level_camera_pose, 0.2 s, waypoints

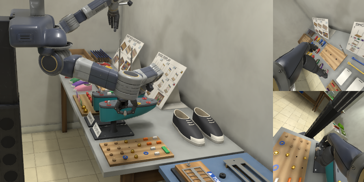R -20 606 1375, -5 100 0, -99 -5 -10, 5, tips 18 32 106, 18 60 108, 6 45 63, -10 42 56, -22 42 51. L -115 325 2089, 0 100 0, -1 0 -100, 96, tips 15 12 123, 21 -106 124, 4 -106 125, -13 -107 122, -28 -104 102. Base. Camera 753, 2 33 94, 100 -6 0
R495651594495600500401495490005t500500500i500500500m500500500r500500500l500500500 L471581772500600500499500400096t500500500i500500500m500500500r500500500l500500500 B500500500

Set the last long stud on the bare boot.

R490642600495600498406494467000t501509496i501491495r500500501 L471581772500600499498499400096
